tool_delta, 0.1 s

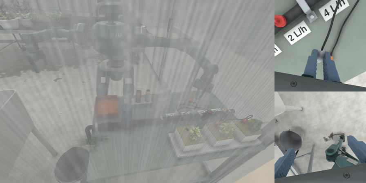R -692 514 863, 0 100 0, -1 0 100, 110. L 445 560 648, -4 100 -7, -81 1 59, 13. Base. Camera 644, 4 63 77, 100 -6 0

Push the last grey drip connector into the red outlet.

L505483485503529487487 B500500500
